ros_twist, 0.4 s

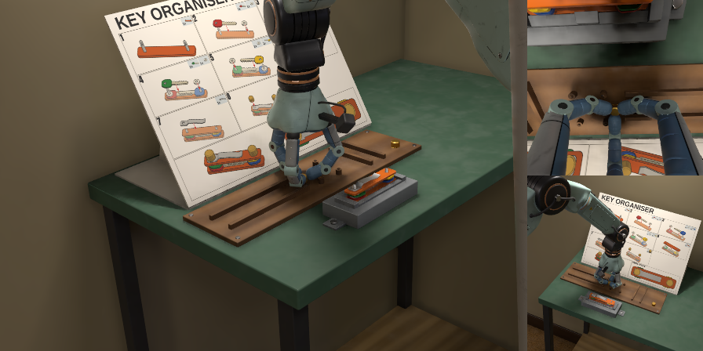R 529 -239 11, 1 -1 -100, 53 85 0, 10, tips 0 -14 132, 11 6 133, -12 6 133. Base. Camera -171 484 495, 67 -61 -43, -70 -71 -6

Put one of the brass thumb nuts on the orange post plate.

twist: {linear: {x: -0.014, y: 0.001, z: 0.070}, angular: {x: 0.00, y: 0.00, z: 0.15}}
gripper: {position: 0.000}
thumb: {thumb_x: 0.000, thumb_y: 0.005, thumb_z: -0.002}
index: {index_x: -0.004, index_y: 0.000, index_z: -0.004}
middle: {middle_x: 0.005, middle_y: -0.003, middle_z: -0.002}
cmd_vel: {linear: {x: 0.000, y: 0.000}, angular: {z: 0.000}}
